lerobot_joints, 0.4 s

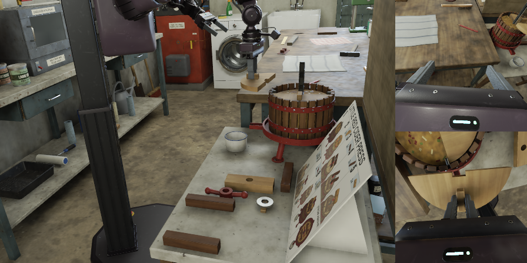R joints 110 34 -117 106 -71 11 21, 463 -137 285, 0 -1 -100, -65 -76 1, 15. L joints 3 123 -42 116 15 26 -89, 486 375 375, 62 -53 -58, -64 -77 0, 110. Torso joints 778. Base. Camera 36 -1325 624, 16 90 -40, 98 -21 -7
{"right_j1.pos": 109.7, "right_j2.pos": 33.6, "right_j3.pos": -116.7, "right_j4.pos": 106.1, "right_j5.pos": -70.7, "right_j6.pos": 11.3, "right_j7.pos": 21.4, "right_grip.pos": 14, "left_j1.pos": 3.1, "left_j2.pos": 122.8, "left_j3.pos": -41.6, "left_j4.pos": 115.6, "left_j5.pos": 14.7, "left_j6.pos": 25.9, "left_j7.pos": -89.1, "left_grip.pos": 100, "t1.pos": 778.4, "forward.pos": 0.0, "left.pos": 0.0, "turn_left.pos": 0.0}

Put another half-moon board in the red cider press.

{"right_j1.pos": 110.1, "right_j2.pos": 34.9, "right_j3.pos": -116.8, "right_j4.pos": 107.4, "right_j5.pos": -70.7, "right_j6.pos": 11.0, "right_j7.pos": 21.4, "right_grip.pos": 6, "left_j1.pos": 3.9, "left_j2.pos": 123.8, "left_j3.pos": -42.3, "left_j4.pos": 117.0, "left_j5.pos": 15.0, "left_j6.pos": 25.3, "left_j7.pos": -89.0, "left_grip.pos": 100, "t1.pos": 778.5, "forward.pos": 10.5, "left.pos": 17.9, "turn_left.pos": 0.0}
